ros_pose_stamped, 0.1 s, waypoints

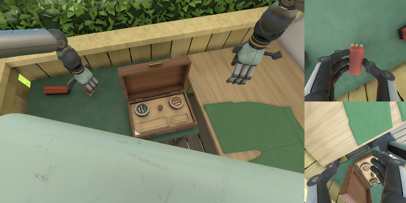R 556 -242 301, -1 0 -100, -100 -1 1, 78, tips 0 -49 145, 23 47 147, 0 47 147, -23 47 147. L 466 435 100, 1 -2 -100, 35 94 -1, 28, tips 0 25 144, 23 -21 146, 0 -21 147, -23 -21 146. Base. Head 12 64. Camera 114 14 797, 43 9 -90, 21 -98 0
right_pose: {position: {x: 0.5559, y: -0.2422, z: 0.3009}, orientation: {x: 0.709, y: -0.705, z: -0.002, w: 0.005}}
right_gripper: {position: 0.0781}
right_thumb: {thumb_x: 0.0000, thumb_y: -0.0487, thumb_z: 0.1447}
right_index: {index_x: 0.0230, index_y: 0.0467, index_z: 0.1469}
right_middle: {middle_x: 0.0000, middle_y: 0.0471, middle_z: 0.1466}
right_ring: {ring_x: -0.0230, ring_y: 0.0467, ring_z: 0.1469}
left_pose: {position: {x: 0.4664, y: 0.4353, z: 0.1000}, orientation: {x: 0.176, y: 0.984, z: -0.007, w: 0.004}}
left_gripper: {position: 0.0284}
left_thumb: {thumb_x: 0.0000, thumb_y: 0.0251, thumb_z: 0.1445}
left_index: {index_x: 0.0230, index_y: -0.0210, index_z: 0.1464}
left_middle: {middle_x: 0.0000, middle_y: -0.0209, middle_z: 0.1467}
left_ring: {ring_x: -0.0230, ring_y: -0.0209, ring_z: 0.1464}
base: {forward: 0.0000, left: 0.0000, turn_left: 0.000}
head: {pan: 0.208, tilt: 1.115}

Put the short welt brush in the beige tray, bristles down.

right_pose: {position: {x: 0.5560, y: -0.2430, z: 0.3006}, orientation: {x: 0.709, y: -0.705, z: 0.002, w: -0.001}}
right_thumb: {thumb_x: 0.0000, thumb_y: -0.0489, thumb_z: 0.1451}
right_index: {index_x: 0.0230, index_y: 0.0471, index_z: 0.1470}
right_middle: {middle_x: 0.0000, middle_y: 0.0475, middle_z: 0.1465}
right_ring: {ring_x: -0.0230, ring_y: 0.0469, ring_z: 0.1470}
left_pose: {position: {x: 0.4018, y: 0.3647, z: 0.1266}, orientation: {x: 0.304, y: 0.953, z: -0.009, w: -0.001}}
left_gripper: {position: 0.0140}
left_thumb: {thumb_x: 0.0000, thumb_y: 0.0044, thumb_z: 0.1366}
left_index: {index_x: 0.0230, index_y: -0.0092, index_z: 0.1425}
left_middle: {middle_x: 0.0000, middle_y: -0.0091, middle_z: 0.1429}
left_ring: {ring_x: -0.0230, ring_y: -0.0091, ring_z: 0.1425}
base: {forward: 0.0001, left: -0.0003, turn_left: 0.000}
head: {pan: 0.210, tilt: 1.115}
